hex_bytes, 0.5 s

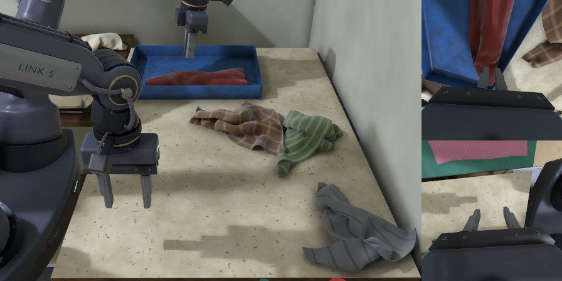R -137 504 525, 0 100 0, -100 0 0, 52. L -58 494 1081, -14 99 -4, 29 0 -96, 14. Base. Camera 611, 0 59 81, 100 0 0

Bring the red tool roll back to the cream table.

8008008008008008008617FC8038007F9802800F42800800800
